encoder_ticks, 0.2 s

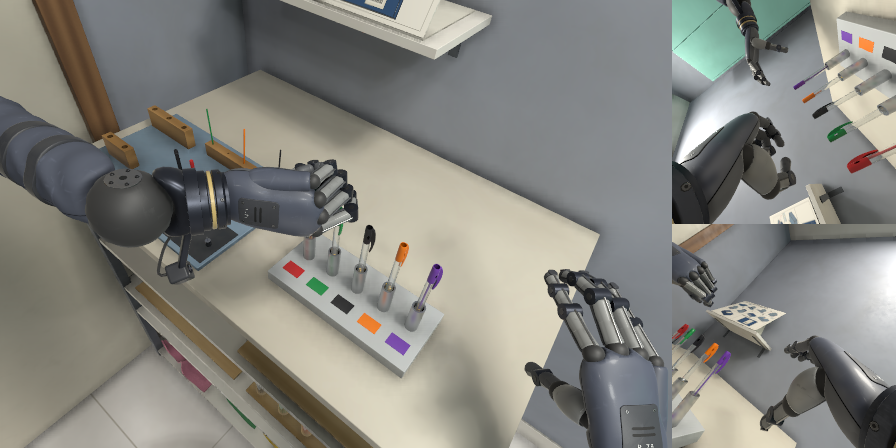R joints 11 61 -39 94 26 38 29, 542 -253 180, 68 60 -42, 32 28 91, 96, tips 15 -12 123, 21 106 124, 4 106 125, -13 107 122, -28 104 102. L joints 48 41 -83 126 -31 -50 -1, 520 26 239, 99 6 -11, -7 100 0, 8, tips 17 -30 106, 18 -64 108, 6 -43 74, -10 -41 66, -22 -39 59. Torso joints 816. Base. Camera 214 -182 553, 58 38 -72, 61 -79 8
2170,2738,1607,3114,2345,2479,2383,96,15,-12,123,21,106,124,4,106,125,-13,107,122,-28,104,102,2596,2509,1099,3478,1696,1481,2033,8,17,-30,106,18,-64,108,6,-43,74,-10,-41,66,-22,-39,59,816,0,0,2048

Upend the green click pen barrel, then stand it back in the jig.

2170,2738,1607,3115,2345,2478,2384,96,15,-12,123,21,106,124,4,106,125,-13,107,122,-28,104,102,2563,2504,1099,3449,1647,1502,2056,8,17,-30,106,17,-64,108,6,-43,74,-10,-41,66,-22,-39,59,816,0,0,2048
